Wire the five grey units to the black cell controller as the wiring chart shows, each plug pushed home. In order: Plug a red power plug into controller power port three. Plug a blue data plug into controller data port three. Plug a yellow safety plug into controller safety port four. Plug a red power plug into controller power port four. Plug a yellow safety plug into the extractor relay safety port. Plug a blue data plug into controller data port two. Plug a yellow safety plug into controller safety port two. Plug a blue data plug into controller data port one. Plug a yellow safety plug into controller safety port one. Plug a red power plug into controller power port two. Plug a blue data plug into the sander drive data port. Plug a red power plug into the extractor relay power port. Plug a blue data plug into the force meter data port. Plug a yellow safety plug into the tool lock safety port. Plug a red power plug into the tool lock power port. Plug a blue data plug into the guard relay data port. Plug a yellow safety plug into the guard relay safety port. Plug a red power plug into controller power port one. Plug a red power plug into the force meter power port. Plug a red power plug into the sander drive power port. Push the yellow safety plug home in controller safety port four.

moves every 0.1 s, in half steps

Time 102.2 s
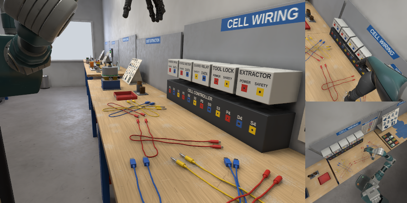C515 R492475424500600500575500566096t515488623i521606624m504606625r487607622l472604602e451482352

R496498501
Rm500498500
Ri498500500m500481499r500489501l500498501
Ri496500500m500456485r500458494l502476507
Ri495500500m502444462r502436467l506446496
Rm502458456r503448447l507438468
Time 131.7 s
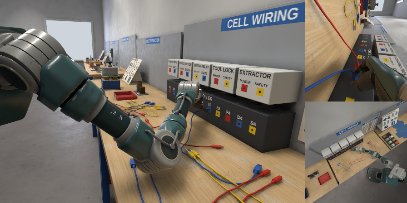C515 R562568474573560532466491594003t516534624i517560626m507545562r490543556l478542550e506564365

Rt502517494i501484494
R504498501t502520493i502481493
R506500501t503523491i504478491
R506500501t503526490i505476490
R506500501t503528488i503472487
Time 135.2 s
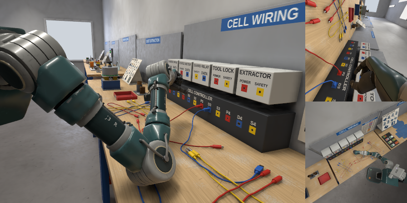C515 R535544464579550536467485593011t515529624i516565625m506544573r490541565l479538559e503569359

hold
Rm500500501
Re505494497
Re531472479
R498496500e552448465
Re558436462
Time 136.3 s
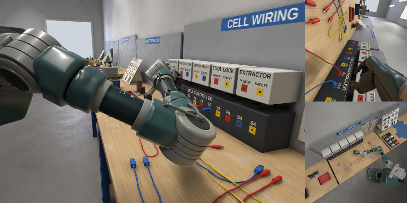C515 R535544465578550536467485593011t515529624i516565625m506544574r490540566l479538559e521545348

Re527438484
Re522440489
Re518444490
Re515446495
R498498498e513448495
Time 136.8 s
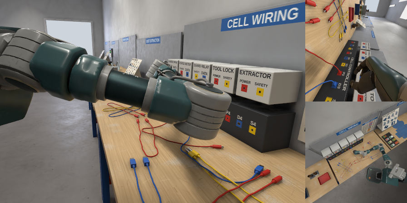C515 R535545465578550536467485593011t515529624i516565625m506544574r490540566l479538559e527529346

Re510454498
Re508458498
Re506460501
Re506460499
Re504462501
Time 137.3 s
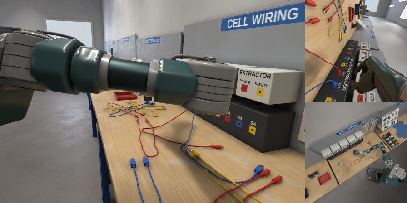C515 R535545465578551537466485593011t515529624i516565625m506544574r490540566l479538559e529518346

R498498498e504462499
Re503458504
R498498498500500498500e503462504
R498498500
R498498500
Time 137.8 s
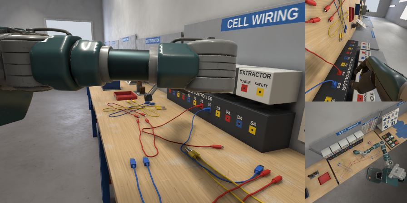C515 R535545465578550537466485593011t515529624i516565625m506544574r490540566l479538559e530509347

hold
R498498498
hold
R498498498
hold
R498498498502502500500
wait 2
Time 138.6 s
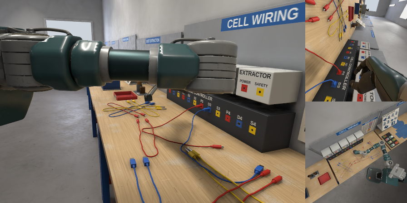C515 R536544464579550536467484593011t515529624i516565625m506544574r490540566l479538559e530509347

R503496516507476493500
R512494530511454485500
R517500521511446483500
R513506505511444482500
R511516483506444478500
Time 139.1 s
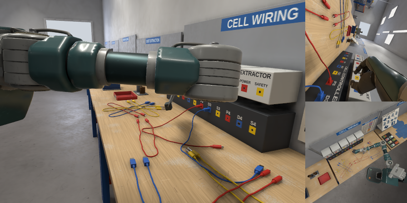C515 R538545470562536570430485570011t515529624i516565625m506544574r490540566l479538559e529511341

R509528465500444478500
R507534445496442478500
R506542429492442479500
R507548413488442482500
R506550399485444485500
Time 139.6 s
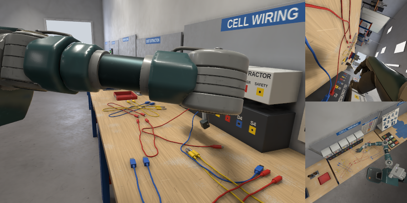C515 R539556452524534591403504524011t515529624i516565625m506544574r490540566l479538559e528514331

R506548389481448488500
R505544385480452492500
R505538383479456496500
R504534381477458499500
R504526381476462501500
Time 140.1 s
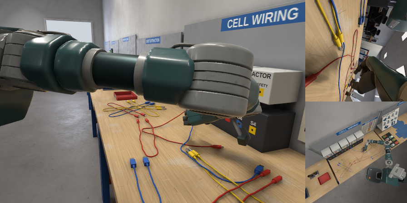C515 R539567420488550586402509481011t515529624i516565625m506544574r490540566l479538559e526512324

R504518381476464503500
R506510378476466505500
R505504385477470507500
R502500428485480505500
R499498476494492501500
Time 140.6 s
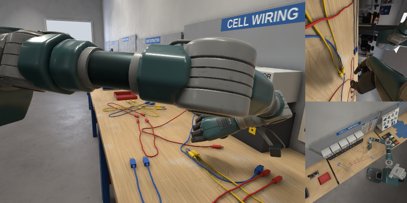C515 R540569394467562571409500458011t515529624i516565625m506544574r490540566l479538559e524511319

hold
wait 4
R496498499
hold
hold
hold
